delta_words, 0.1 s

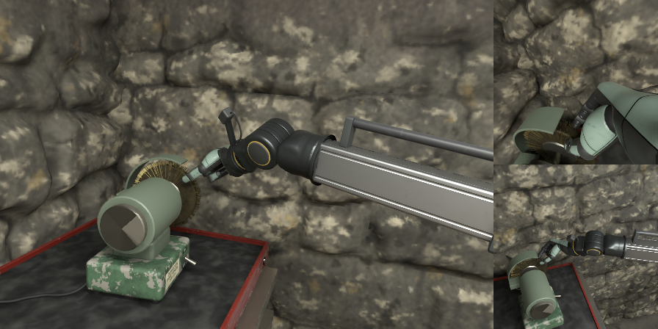R -107 201 773, -81 57 13, 16 0 99, 8, tips 15 30 124, 15 61 125, 7 44 68, -10 40 59. Camera 1344, 2 21 98, 100 -7 0

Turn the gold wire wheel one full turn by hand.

R right 11 down 16 near 1 tipaway 1 tipleft 3 close 8t501515496i502486495m500500498r500500499
